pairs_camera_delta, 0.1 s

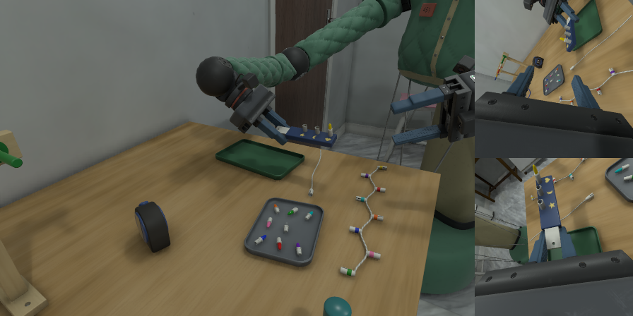R 109 -52 680, 77 64 1, -54 66 -53, 22. L 288 -60 525, -92 25 30, 39 63 68, 69. Camera 1132, -6 -89 -46

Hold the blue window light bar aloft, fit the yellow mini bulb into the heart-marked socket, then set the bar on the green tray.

R: position x=-47 y=-4 z=+38 rotation rx=-3.6 ry=-3.5 rz=+9.4 grip=-21 | L: position x=+2 y=-6 z=-23 rotation rx=+0.2 ry=+0.0 rz=-0.1 grip=+3
